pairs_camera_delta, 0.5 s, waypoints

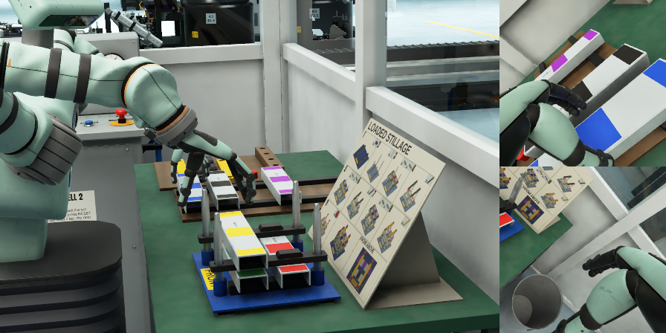R -52 48 1257, 3 97 26, 99 -7 16, 81, tips 13 -10 103, 18 89 104, 3 90 105. L -155 30 2133, 5 99 12, -99 7 -16, 63, tips 13 -1 105, 18 -77 106, 3 -77 105. Base. Camera 648, -3 -97 -26

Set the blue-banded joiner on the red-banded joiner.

R: position x=+0 y=-1 z=+1 | L: position x=+1 y=+25 z=+7 rotation rx=+0.0 ry=+0.0 rz=+0.0 grip=+1 thumb thumb_x=+0 thumb_y=+0 thumb_z=+0 index index_x=+0 index_y=+0 index_z=+0 middle middle_x=+0 middle_y=+1 middle_z=+0 | base forward=+0 left=+0 turn_left=+0.0
